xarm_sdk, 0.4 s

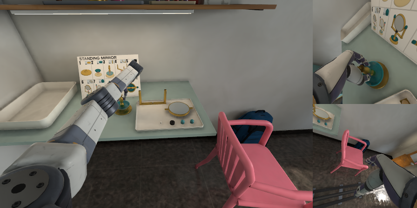R 419 -269 304, 0 0 -100, 99 17 0, 96, tips 15 -12 123, 21 106 124, 4 106 125, -13 107 122, -28 104 102. L 571 650 88, 1 0 -100, 63 -78 0, 25, tips 15 -27 124, 24 -67 125, 6 -67 125, -10 -40 66, -21 -39 59. Base. Head 36 36. Camera 121 51 569, 65 47 -59, 59 -81 0
right.set_servo_cartesian([419.1, -269.1, 304.0, 179.9, 0.1, 99.8])
right.set_gripper_position(850)
right.move_thumb(14.9, -12.1, 123.1)
right.move_index(21.1, 105.7, 124.2)
right.move_middle(4.0, 106.3, 125.3)
right.move_ring(-12.5, 106.7, 121.6)
right.move_little(-28.1, 104.4, 102.2)
left.set_servo_cartesian([571.2, 650.0, 87.7, 179.8, -0.3, 38.8])
left.set_gripper_position(226)
left.move_thumb(15.2, -26.5, 124.0)
left.move_index(24.2, -67.0, 125.4)
left.move_middle(5.8, -67.0, 125.4)
left.move_ring(-9.7, -39.9, 65.5)
left.move_little(-21.0, -38.8, 59.1)
base.move(0.0, 0.0, 0.0)
head.move(36.0, 36.2)

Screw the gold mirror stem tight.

right.set_servo_cartesian([418.8, -269.1, 304.1, 179.8, 0.0, 99.8])
right.move_thumb(14.9, -12.0, 123.1)
right.move_index(21.1, 105.6, 124.3)
right.move_ring(-12.6, 106.7, 121.6)
left.set_servo_cartesian([570.5, 649.4, 87.4, 180.1, 0.0, 40.0])
left.set_gripper_position(214)
left.move_thumb(15.3, -27.0, 123.9)
left.move_index(24.2, -66.0, 125.3)
left.move_middle(5.8, -65.4, 125.4)
left.move_ring(-9.8, -39.9, 65.4)
left.move_little(-21.2, -39.0, 58.6)
base.move(0.1, -0.1, 0.0)
head.move(35.9, 36.2)
